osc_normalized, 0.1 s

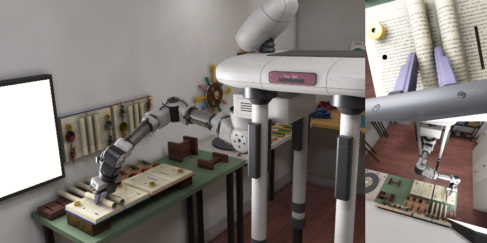R 686 344 85, 50 0 -87, 0 -100 0, 25. Base. Camera -456 1153 723, 64 -73 -25, -76 -65 -5

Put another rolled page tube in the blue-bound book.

[0.002, 0.000, 0.016, 0.000, 0.000, 0.000, 0.54, 0.000, 0.000, 0.000]
